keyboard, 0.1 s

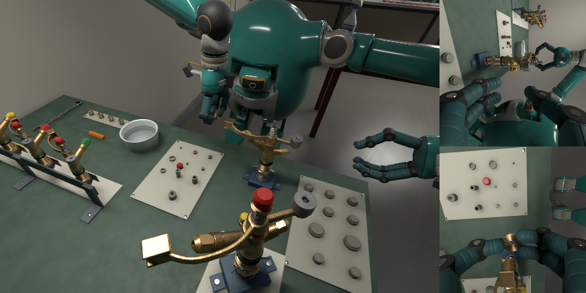R -9 357 490, -1 100 1, 39 -1 92, 14, tips 0 -18 129, 12 12 130, -12 14 131. L 312 338 337, -85 34 39, -28 -94 22, 30, tips 0 24 145, 12 -23 146, -12 -23 146. Base. Camera 537, 1 69 73, 100 -2 0

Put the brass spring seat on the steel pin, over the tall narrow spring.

R> d18 r13 s10 x14
